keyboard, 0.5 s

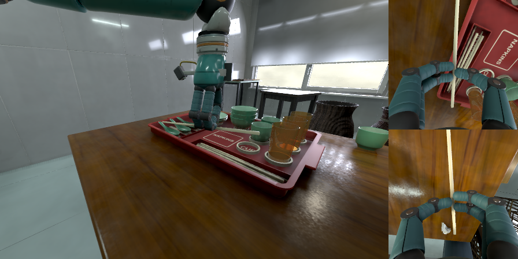R 592 134 215, 1 100 -1, 57 0 82, 1, tips 0 -11 129, 12 8 130, -12 8 130. L 34 113 313, 0 100 0, 47 0 88, 1, tips 0 11 129, 12 -7 130, -12 -7 130. Base. Head 0 21. Camera 957, 0 35 94, 100 0 0

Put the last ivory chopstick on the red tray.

R> r1 x1 L> x1 B 18 44 -10.4
